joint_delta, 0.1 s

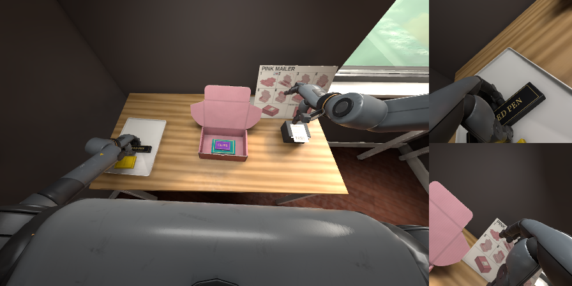R joints -22 144 -12 130 -31 -24 163, 505 -272 1138, 30 3 -95, 95 11 31, 96, tips 17 -13 122, 29 105 124, 6 107 124, -18 107 121. L joints -11 58 -22 92 42 -27 16, 457 463 821, -2 0 -100, -100 5 2, 38, tips 17 -19 124, 26 -74 125, 6 -74 125, -15 -72 121. Torso joints 804. Base. Head 3 61. Camera 115 2 1540, 48 2 -88, 4 -100 0

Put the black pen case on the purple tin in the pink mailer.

R499501501500501500500500t500500500i500502499m500500500r500500500 L501500498499501498499482t502479495i499511498m500505499r500503499 B500500500
